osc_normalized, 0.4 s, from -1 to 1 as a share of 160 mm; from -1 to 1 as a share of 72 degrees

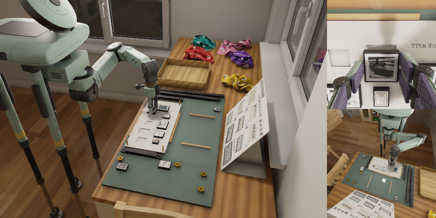R 536 129 74, -1 0 -100, 0 100 0, 49. Base. Camera 909 -988 922, -22 78 -59, 97 26 -2

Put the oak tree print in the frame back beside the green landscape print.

[-0.004, 0.001, -0.034, 0.000, 0.000, 0.000, 0.35, 0.000, 0.000, 0.000]
